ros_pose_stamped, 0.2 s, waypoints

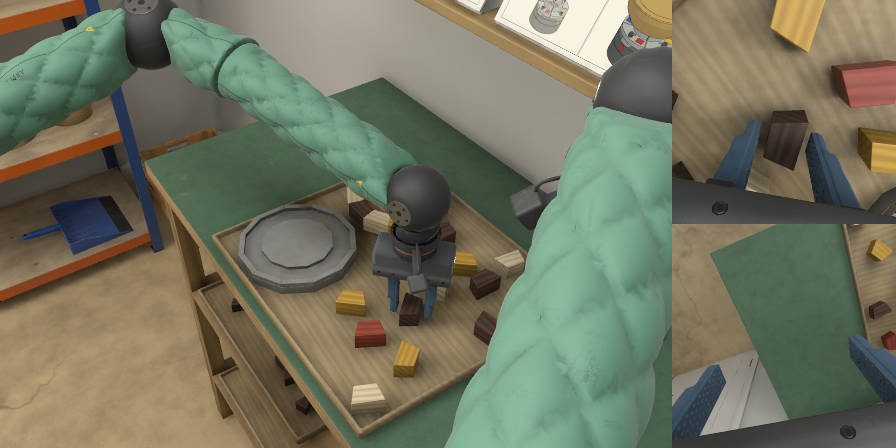R 835 -344 337, 0 0 -100, 0 100 0, 110. L 828 -33 34, 0 0 -100, -76 65 0, 41. Camera 451 -649 823, 29 70 -66, 91 -42 -4
right_pose: {position: {x: 0.8348, y: -0.3435, z: 0.3369}, orientation: {x: 0.000, y: -1.000, z: 0.000, w: 0.001}}
right_gripper: {position: 0.1100}
left_pose: {position: {x: 0.8280, y: -0.0328, z: 0.0336}, orientation: {x: 0.418, y: -0.908, z: -0.002, w: 0.001}}
left_gripper: {position: 0.0412}

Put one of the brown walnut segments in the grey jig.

right_pose: {position: {x: 0.8351, y: -0.3437, z: 0.3365}, orientation: {x: 0.000, y: -1.000, z: 0.000, w: 0.000}}
left_pose: {position: {x: 0.8280, y: -0.0329, z: 0.0335}, orientation: {x: 0.418, y: -0.908, z: -0.002, w: 0.000}}
left_gripper: {position: 0.0012}
